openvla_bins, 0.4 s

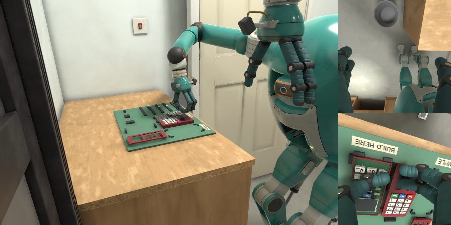R 67 -1 945, 16 97 20, 60 6 -80, 13, tips 0 -15 130, 12 14 131, -12 14 130. L 203 -50 443, 5 94 34, -31 -31 90, 126, tips 0 75 145, 12 -74 147, -12 -74 147. Base. Camera 354, -5 -94 -33

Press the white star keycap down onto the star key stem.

127 125 126 129 147 135 27 128 128 128 128 128 128 128 128 128 128 128 128 128 128 128 255 128 128 128 128 128 128 128 128 128 128 128 128
